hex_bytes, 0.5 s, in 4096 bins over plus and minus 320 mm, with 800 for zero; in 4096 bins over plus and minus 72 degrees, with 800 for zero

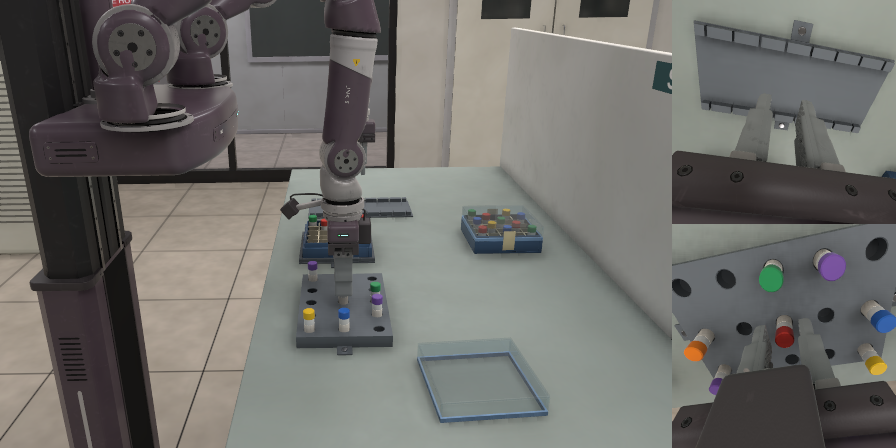R 6 455 913, 0 100 0, 1 0 -100, 29. L 43 404 1453, -1 100 -1, 100 1 0, 26. Base. Camera 510, -1 35 93, 100 1 0

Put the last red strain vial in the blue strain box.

8018048007FF7FE80FFED800800800800800800B92800800800
